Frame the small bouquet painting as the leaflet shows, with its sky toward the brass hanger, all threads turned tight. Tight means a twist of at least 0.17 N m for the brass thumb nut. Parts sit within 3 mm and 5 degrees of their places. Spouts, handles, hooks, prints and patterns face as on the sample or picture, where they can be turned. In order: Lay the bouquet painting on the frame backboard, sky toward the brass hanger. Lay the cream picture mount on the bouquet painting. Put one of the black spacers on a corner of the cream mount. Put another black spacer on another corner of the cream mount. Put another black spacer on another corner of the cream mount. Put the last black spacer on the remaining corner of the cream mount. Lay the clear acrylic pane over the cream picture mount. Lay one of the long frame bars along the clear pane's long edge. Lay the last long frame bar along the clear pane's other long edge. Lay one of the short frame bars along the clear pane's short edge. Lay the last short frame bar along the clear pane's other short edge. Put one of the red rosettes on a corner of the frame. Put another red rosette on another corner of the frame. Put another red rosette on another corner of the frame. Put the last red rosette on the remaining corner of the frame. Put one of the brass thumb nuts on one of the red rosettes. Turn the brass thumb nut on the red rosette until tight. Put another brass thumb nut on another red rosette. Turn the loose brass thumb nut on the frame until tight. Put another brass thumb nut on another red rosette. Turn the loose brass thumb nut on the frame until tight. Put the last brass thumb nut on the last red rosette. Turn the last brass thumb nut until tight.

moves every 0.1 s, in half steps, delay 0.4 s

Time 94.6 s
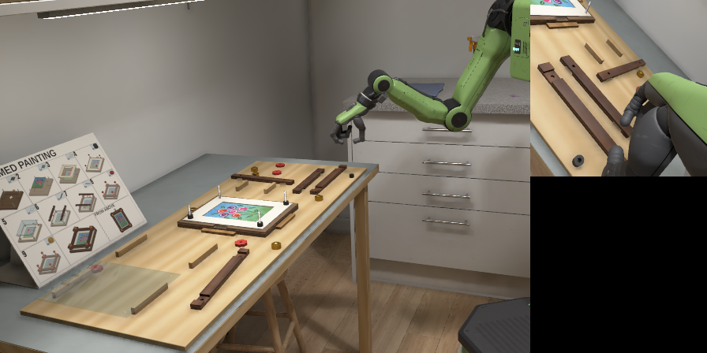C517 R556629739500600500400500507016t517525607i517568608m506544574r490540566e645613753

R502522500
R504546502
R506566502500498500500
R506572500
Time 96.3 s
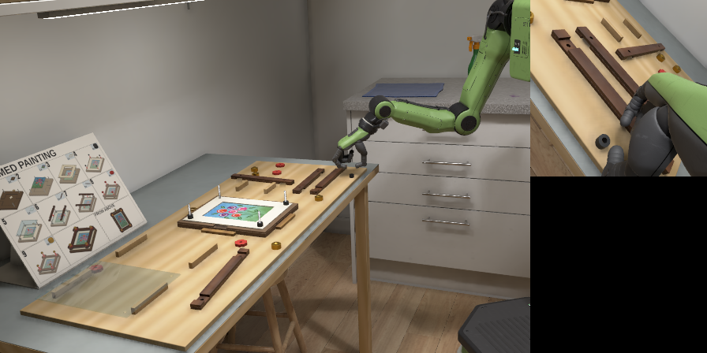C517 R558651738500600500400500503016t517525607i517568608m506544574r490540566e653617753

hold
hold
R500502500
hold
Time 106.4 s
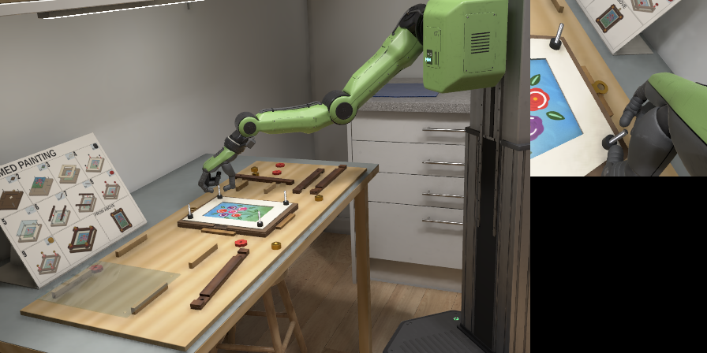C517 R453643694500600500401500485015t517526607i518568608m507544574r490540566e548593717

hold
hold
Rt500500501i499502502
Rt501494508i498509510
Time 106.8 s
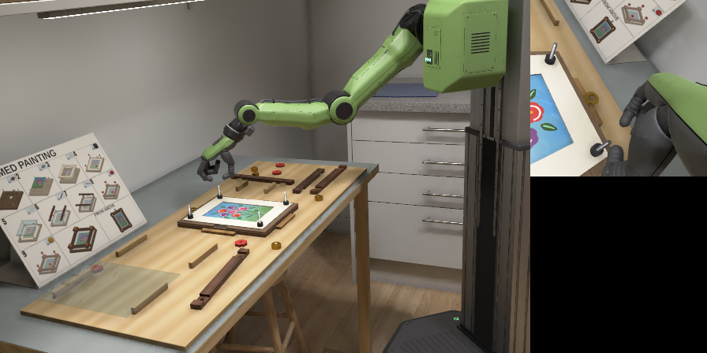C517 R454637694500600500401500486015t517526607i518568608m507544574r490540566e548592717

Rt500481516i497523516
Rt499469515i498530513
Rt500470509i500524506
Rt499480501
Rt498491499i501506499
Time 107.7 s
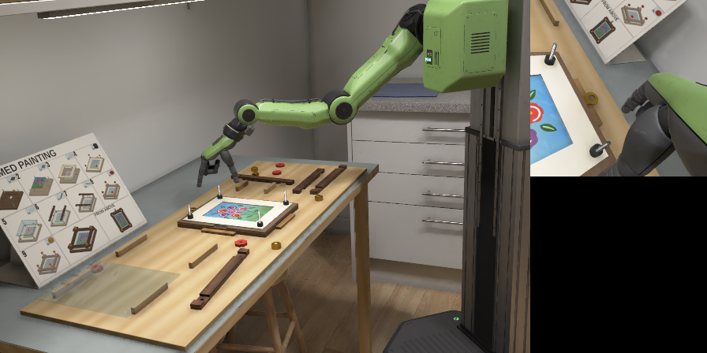C517 R454637694500600500401500486071t515488623i515604624m507544574r490540566e548592717

R514492517502502502500
R525486531504504502500t500506501i500491501
R536480542504504502500t500507500i500493500
R544476547506504503500t500506500i500493500
R551474549508504505500t500505500i500494500
R557470550508504505500t500506500i500494500
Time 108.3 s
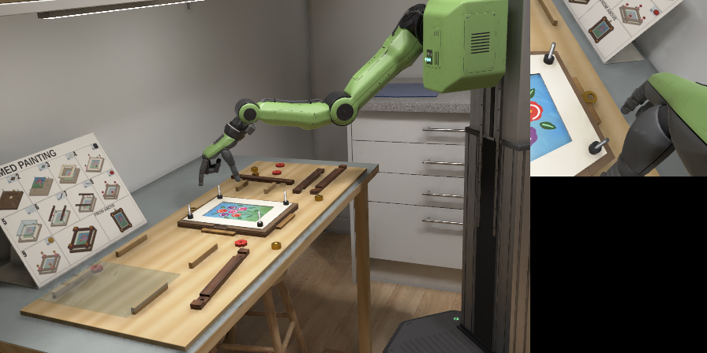C517 R455636697499600501401499487064t515492624i515596625m507544574r490540566e551596719

R563468554510504503500t500506500i500494500
R567468555510504503500t500506500i500494500
R569468553512502505500t500505500i500494500
R571468551514500505500t500505500i500494500
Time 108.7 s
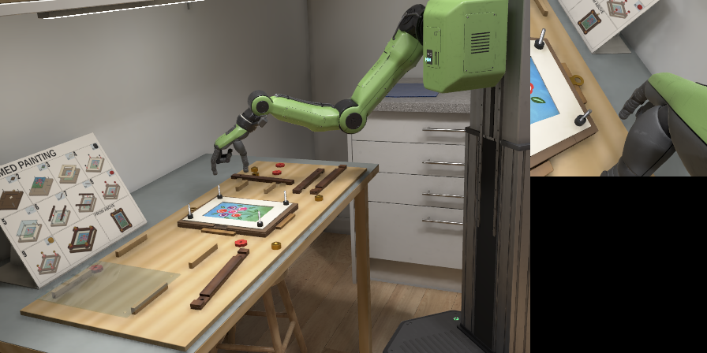C517 R465630707496600505401497490053t515499624i515589625m507544574r490540566e560605728

R573468551514500503500t500505500i500495500
R573468549514500503500t500505500i500495500
R572468545514500505500t500505500i500495500
R567472539514500503500t500505500
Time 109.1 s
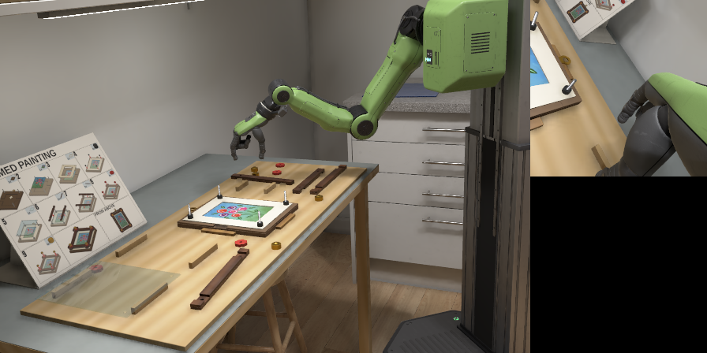C517 R480623719492599513401493491042t515506624i516581625m507544574r490540566e570611738

R553478529512498501500t500504500i500496500
R534486517508498501500t500504500i500496500
R513494507t500505500i499496500
R502498502t500505500i499496500
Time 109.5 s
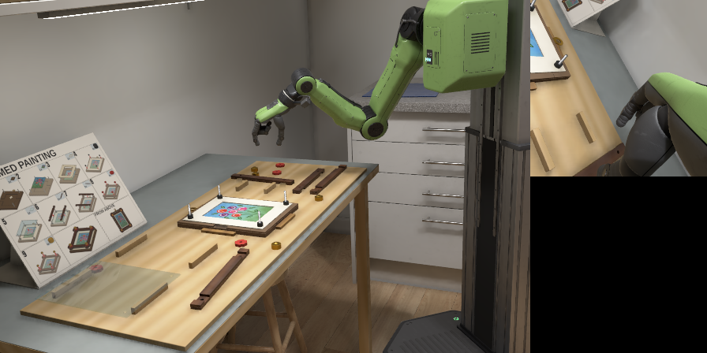C517 R496616729488597523401490490033t515512624i516575625m507544574r490540566e580613750

Rt500505500i500496500
Rt500504500i500496500
Rt500504500i500496500
Rt500504500i500496500 B500500504
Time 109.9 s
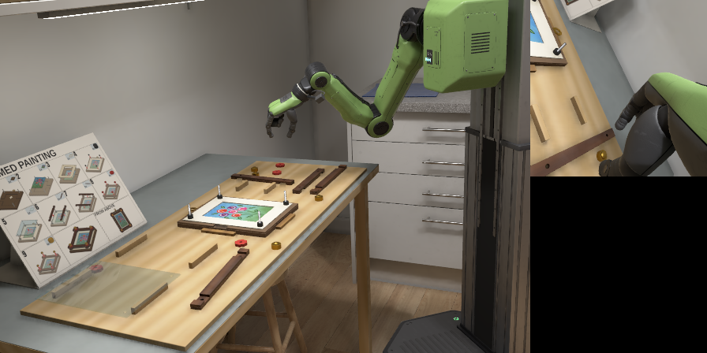C517 R502613733487595528401489489025t515517624i515571625m507544574r490540566e582613753

Rt500504500i500496500 B500500511
Rt500504500i501495500 B500500520
Rt500505500 B500500528
R500500498t500505500i501495500 B500500536
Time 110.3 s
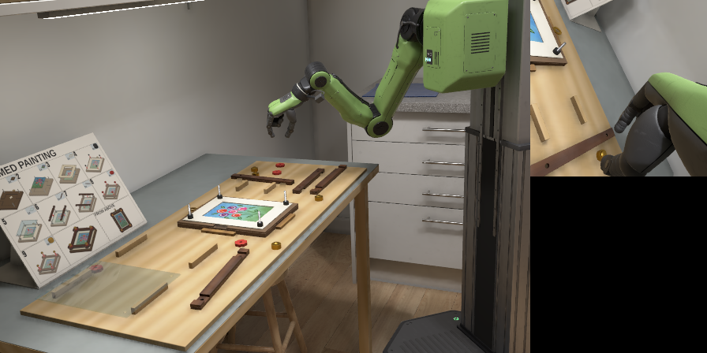C517 R502613732487595528401490489018t515522624i515566625m507544574r490540566e582613753

R500500498t500505500i500496500 B500500543
Rt500505500i500496500 B500500550
R498500498t500504500i500495500 B500500557
Rt499505500i500495500 B500500563
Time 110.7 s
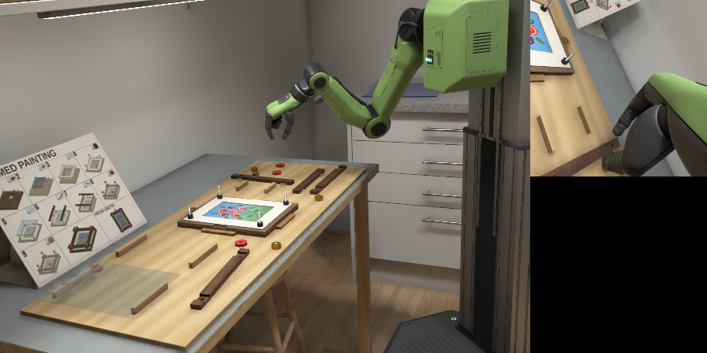C517 R499613723485595527402490483011t515527624i516561625m507544574r490540566e577613748

Rt500505500i501495500 B500500568
Rt500505500i501495500 B500500572
Rt500505500 B500500576
R501498498t500505500 B500500579
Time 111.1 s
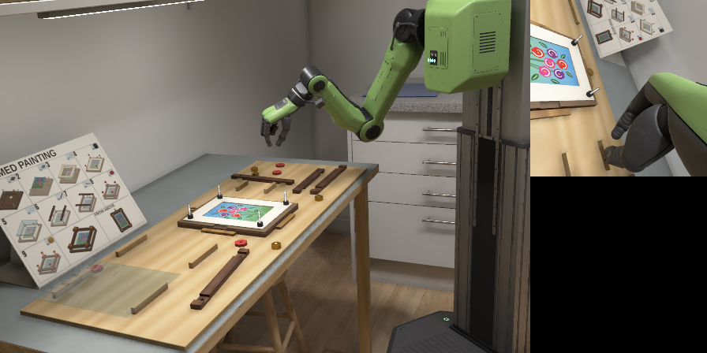C517 R496614700481595524406490467003t515532624i516556626m507544574r490540566e568613736

Rt500505500i500499500 B500500581
Rt500502499i500498499 B500500583
Rt500506498i501493498r500500499 B500500584
Rt500507497i501492497m500500497r500500497 B500500583
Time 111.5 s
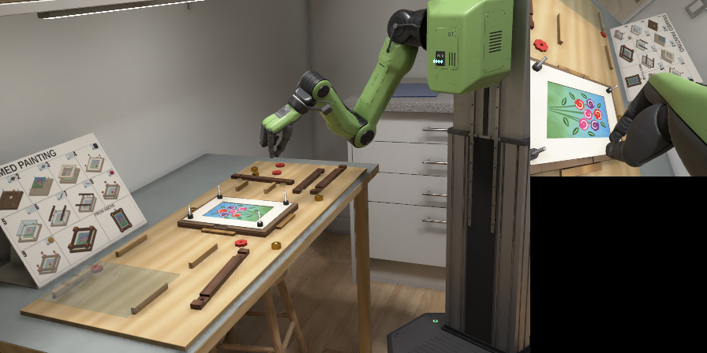C517 R498614668477595519416490447000t515538625i517551626m507544574r490540566e560613719

Rt500505499i500498500 B500500581
Rt501507499i501496499m500500497r500500497 B501500579
Rt501506499i501496499m500500498r500501498 B501500577
Rm500500498r500501498 B500500573
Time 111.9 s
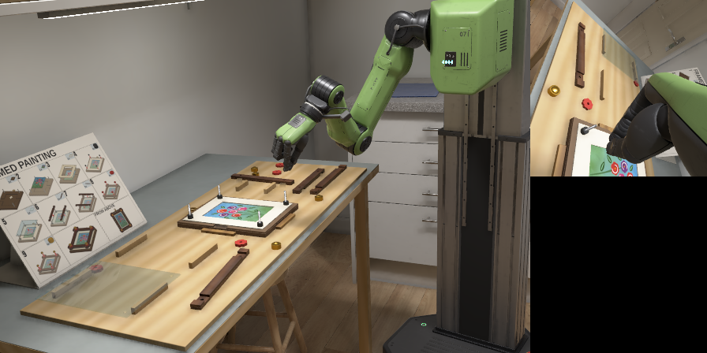C517 R509613633473595513431490428000t515539625i517549625m507544574r490540566e556613698

Rt500504498i500496499 B500500568
R501500502i500497499 B500500562
B500500556
Rt501505498i501496498 B500500550
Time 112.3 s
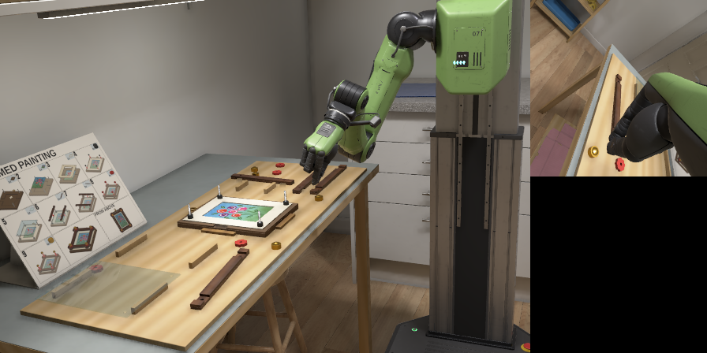C517 R526613603470595506450490414000t515540625i517551626m507544570r490541562e557613678

B500500543
R501500502i501496499 B500500536
Rm500500499 B500500528
B500500519
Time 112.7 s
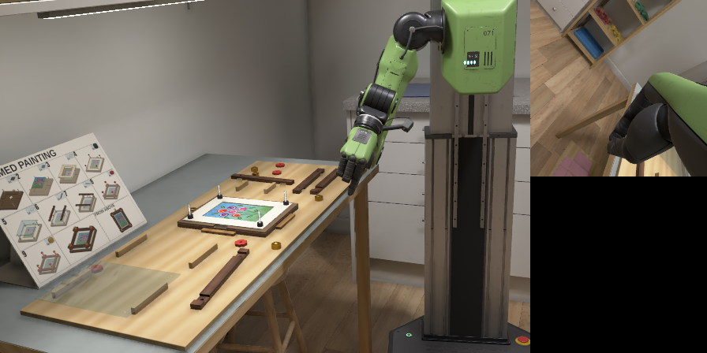C517 R544613584470595500467490406000t514540624i517551626m507544569r490541561e561613664

R498500501t500504499 B500500510
Rt500504499r500500499 B501500503
B505500497
B512500491
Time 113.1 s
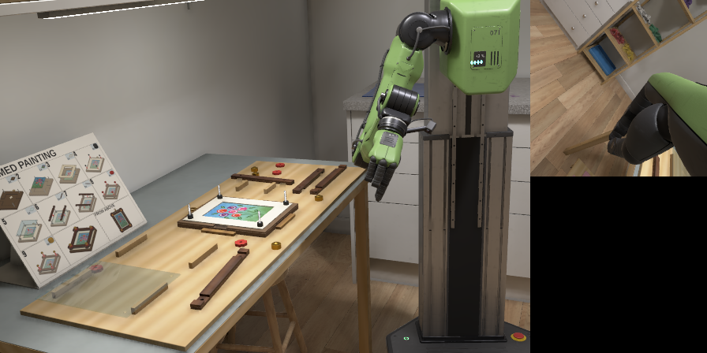C517 R555613575470595497476490403000t515540624i517552626m507544568r490541561e564613657

B520500485
Rt501504499i501497499 B528499481
B535499477
B540499473
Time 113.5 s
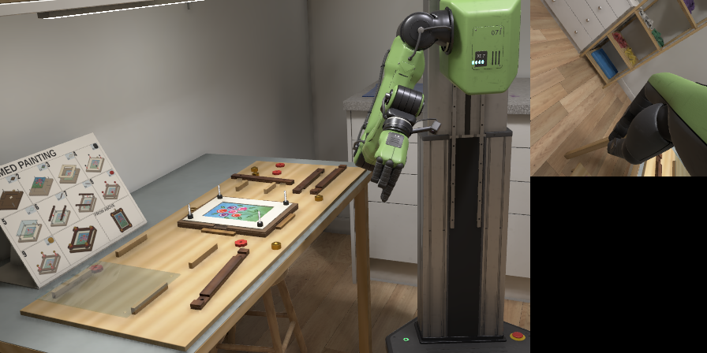C517 R556613574470595497477490403000t514540624i517551626m507544568r490541560e563613655

R500500500t500503499i500499500m500500501r500500501 B546499469
R498500501t500502499i499500500m500500502r500500502 B552498465
Rt500503498i500499499 B557498461
Rt500504498i500497499m500500501r500500501 B561498459
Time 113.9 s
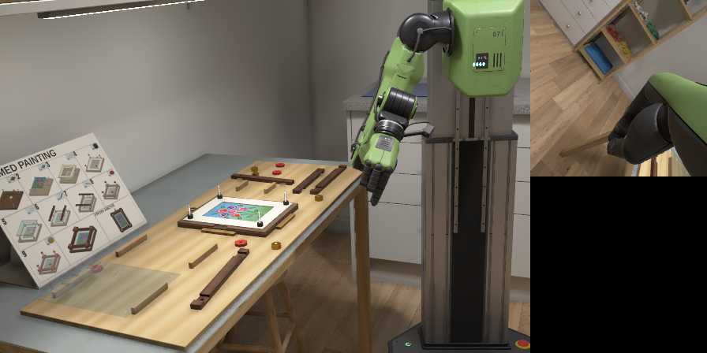C517 R547613566470595499471490405000t515539624i518550625m507544568r490541560e559613647

Rm500500499r500500499 B565497456
R500500500500500500500 B568497453
B570497453
B571497453
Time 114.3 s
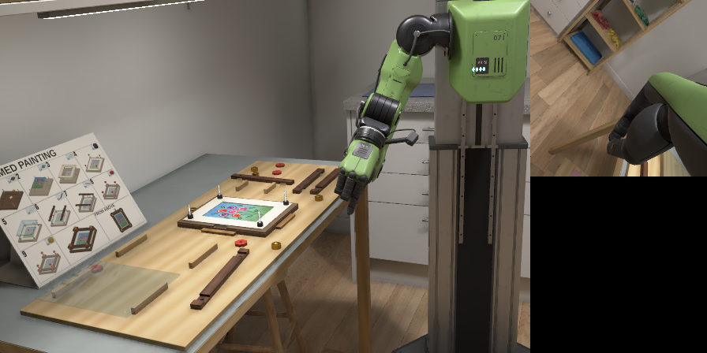C517 R531613555469595502460490409000t515539624i518551625m507544570r490541562e551613632

B572496451
B572496450
R498500501 B571496452
B570497454
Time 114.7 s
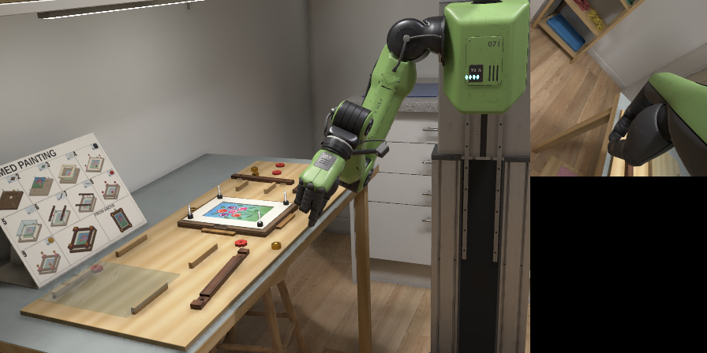C517 R509613542470595507448490415000t514540623i517551626m507544569r490541561e540613616

B568497456
B564497457
B560497459
B556497463
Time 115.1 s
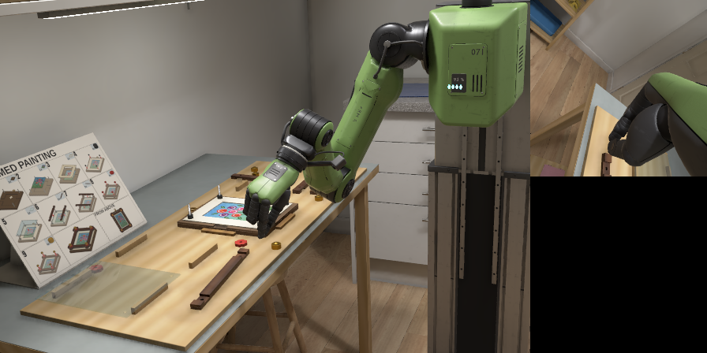C517 R483613533472595511435490424000t514540623i517551626m507544569r490541561e525613601

B551498466
B546498471
B540498474
B533499479
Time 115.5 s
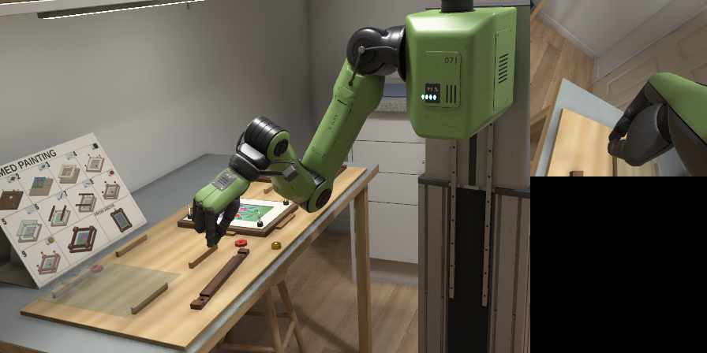C517 R460614528473595515426490433000t514540623i517551626m507544569r490541561e511613591

R502498501 B526499485
R503498500 B519499489
B511499492
B504499497
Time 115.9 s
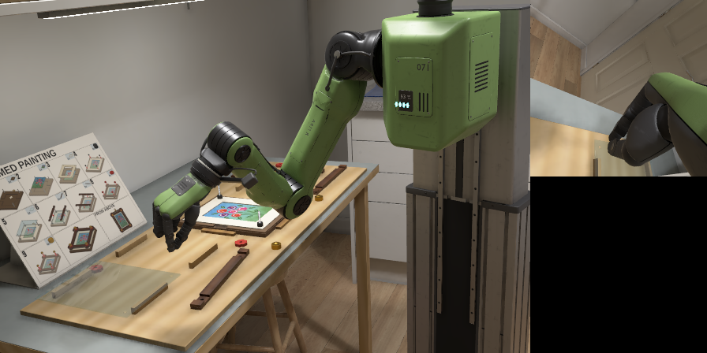C517 R443614526475595517420490441000t514540623i517551626m507544569r490541561e501613584

hold
hold
hold
hold
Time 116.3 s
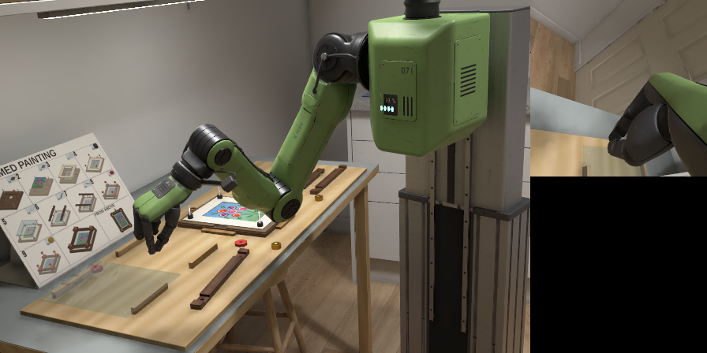C517 R437614525476595518419490443000t514540623i517551626m507544569r490541561e498613582

hold
hold
hold
hold
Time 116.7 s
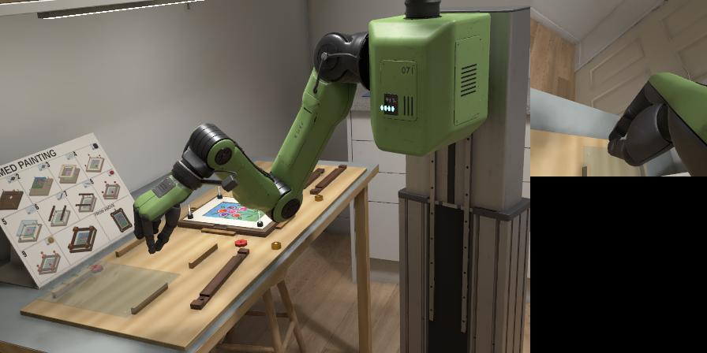C517 R438613525475595518419490443000t514540623i517551626m507544569r490541561e498613582

hold
R479506510504504501500 B500500500
R455514520506508502500
R434520533509514501500
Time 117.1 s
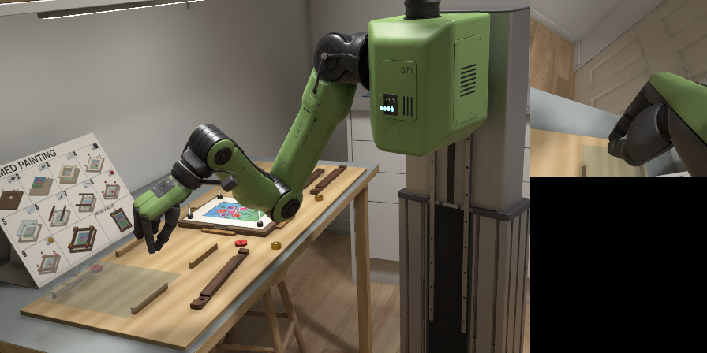C517 R438613525475595518419490443000t514540623i517551626m507544569r490541561e498613582

R422524544511516502500
R419524549511516502500
R416522552511516502500
R417520555511518502500
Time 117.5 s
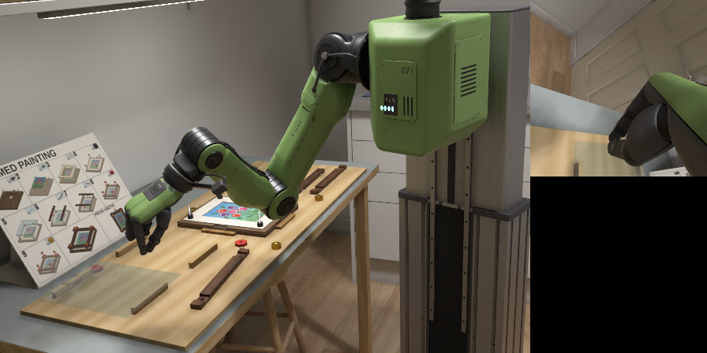C517 R429616530476594523415492447000t514540623i517551626m507544569r490541561e494611585

R417522557509518501500
R419522559507516500500
R422522561507516500500
R423522564504516501500
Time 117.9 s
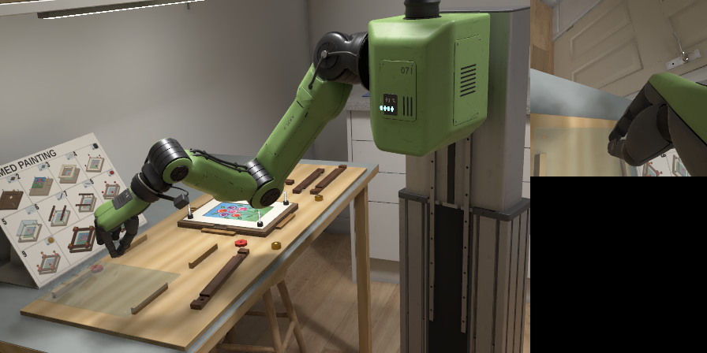C517 R411621541479592534409495458000t514540623i517551626m507544569r490541561e486605588

R423520564503518499500
R426520566503518499500
R428520567501516498500
R437526564501514498500
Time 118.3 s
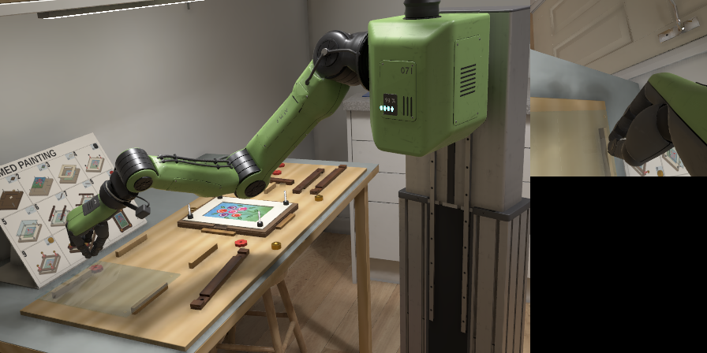C517 R394626554484590541405497470000t514540623i517551626m507544569r490541561e479599589

R449530557499510497500
R470538537
R486540520500498500500
R498526506
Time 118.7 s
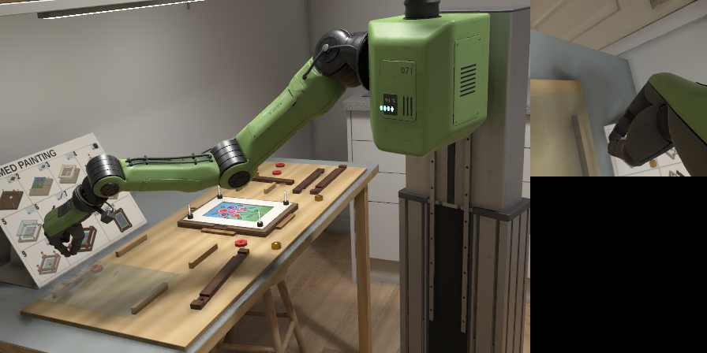C517 R379631568492590543402499482000t514540623i517551626m507544569r490541561e472592586

R500508500
hold
hold
hold
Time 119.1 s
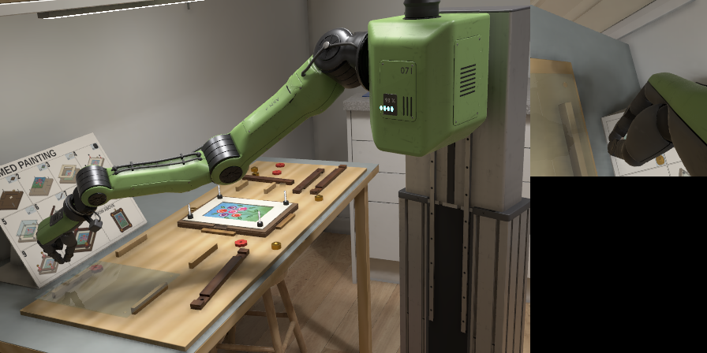C517 R375639574493590543401501483000t514540623i517551626m507544569r490541561e470590584

hold
R492508502500498500500
R483518503500494500500
R481524504500492500500
R483526503500492500500
R491526503500494500500
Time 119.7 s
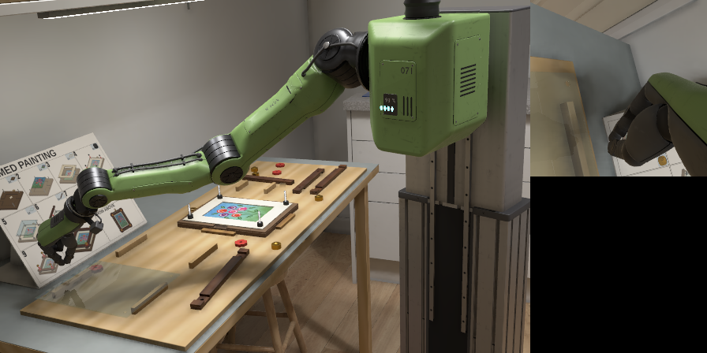C517 R374639574493590543402500483000t514540623i517551626m507544569r490541561e470590584

R497526501499494502500
R504518498
R511508495
R514502493500500500500
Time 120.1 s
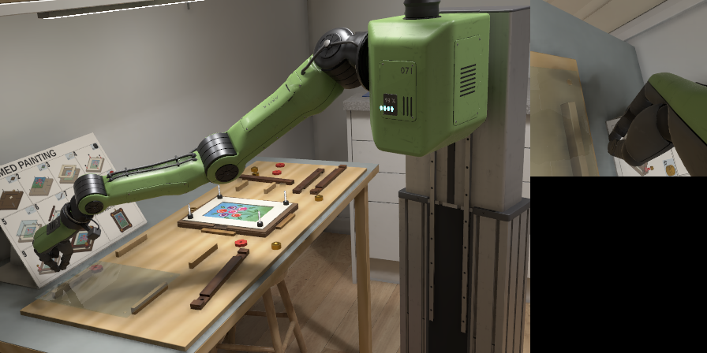C517 R371644574491590543403501478000t514540623i517551626m507544569r490541561e468587580

R514500493
R514500493
R514500493
R514500493
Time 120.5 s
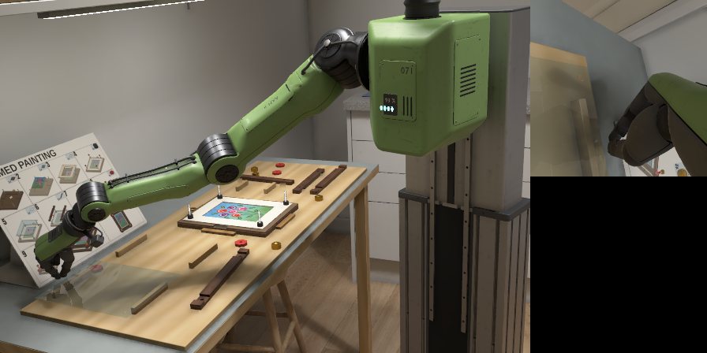C517 R372648574489590542403500476000t514540623i517551626m507544569r490541561e470590581

R516500491
R517500492
R517498492
R514488493500504500500
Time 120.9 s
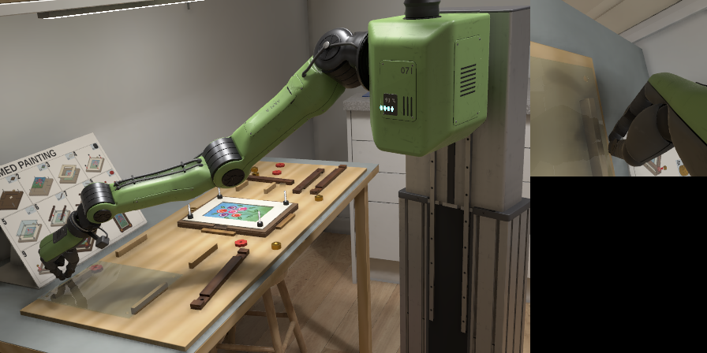C517 R375647572489590542403500476000t514540623i517551626m507544569r490541561e472592583

R511472491500506500500i501495498
R510458492500508500500i501497498
R509454494500508500500
R506470499i500498499
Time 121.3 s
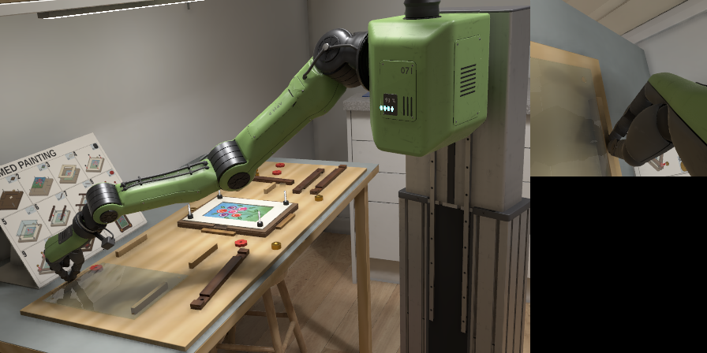C517 R378647571489590542403500476000t514540623i517552626m507544569r490541561e474594586

hold
hold
hold
hold
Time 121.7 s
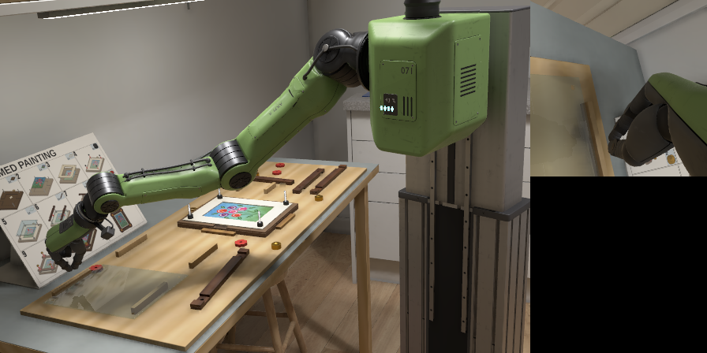C517 R380639569491590542402499481000t514540623i518552625m507544569r490541561e474594587

R501498498t500496501i500502501m499499503
Rt500482504i500521504m499501521
Rt498460503i501538503m498525549r500499502
R500500500t501454499i506549497m500551551r500499504
Rt502465496i506534495m501560533r500499505
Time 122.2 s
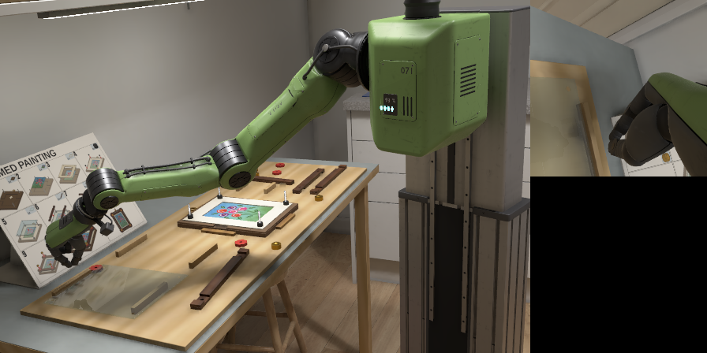C517 R380638570492590543402500481000t514540623i517553626m507543569r490541561e474594587

Rt502480496i505519496m502542510
Ri502509497m501520500
Rm500507500
hold
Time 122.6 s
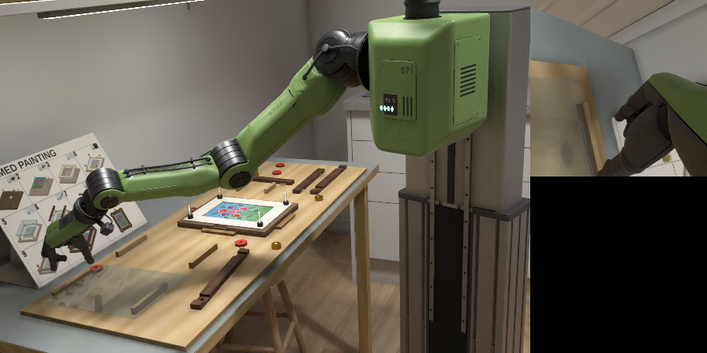C517 R380638570492590543402500481081t515496625i522597627m505586625r490540564e474594587

R502500501504498498500t500501500
R502498504512490493500t500501500
R504496508522480489500
R508494513531470483500
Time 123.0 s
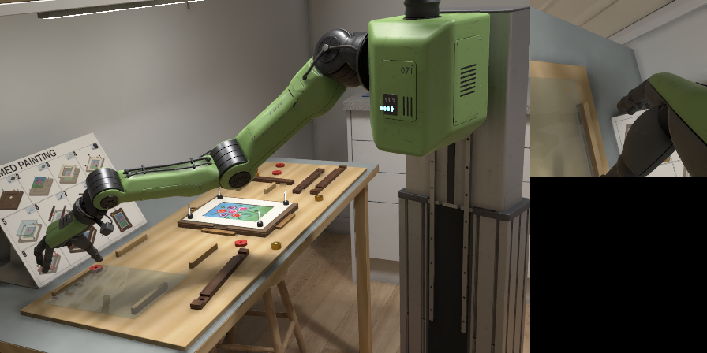C517 R380638569492590543402500481096t515487623i523603625m506606625r490540566e474594587

R510492517537464477500
R510490517541460475500
R509488516540458474500
R509488516540458474500
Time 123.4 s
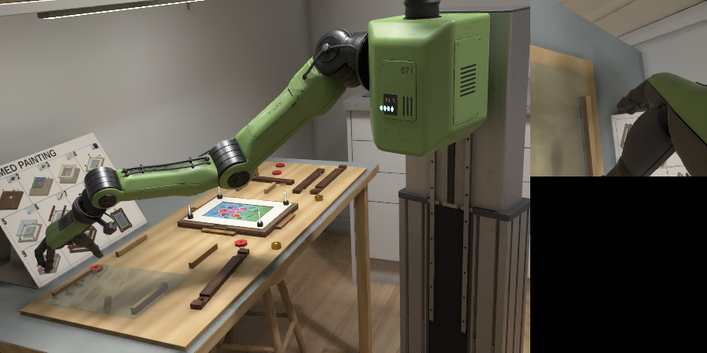C517 R381638572492583555406512469096t515488623i523602625m506607625r490540566e473593586

R507488514538456473500
R505486513536456472500
R504484512536456472500
R505484511535456470500
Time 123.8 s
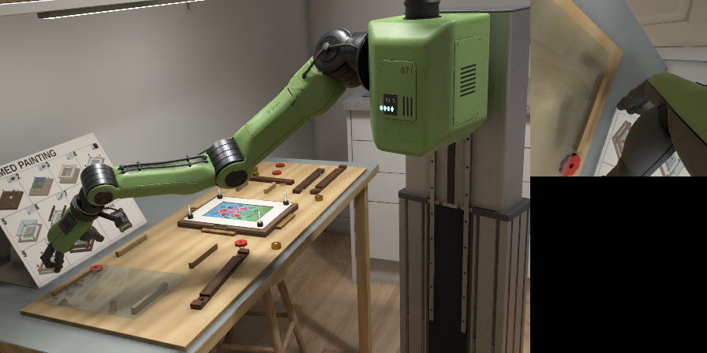C517 R383635576486566574424541450096t515488623i523602625m506607625r490540566e472592585

R503484509534454472500
R502484508532454471500
R501484506531454468500
R499486504531454468500
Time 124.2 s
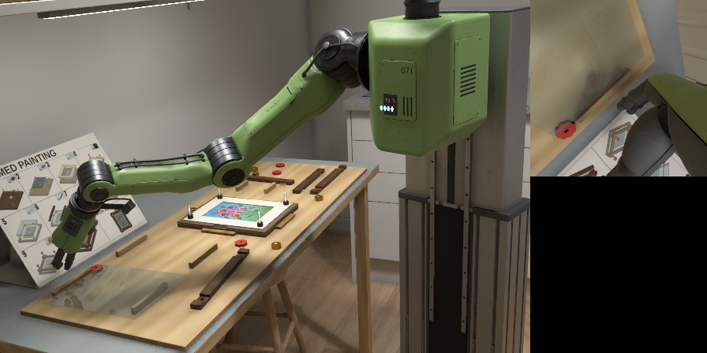C517 R383631579472549583454569444096t515488623i523602625m506607625r490540566e471591583

R499486502529454469500
R499486502527454470500
R500488500525456471500
R500490500519464476500
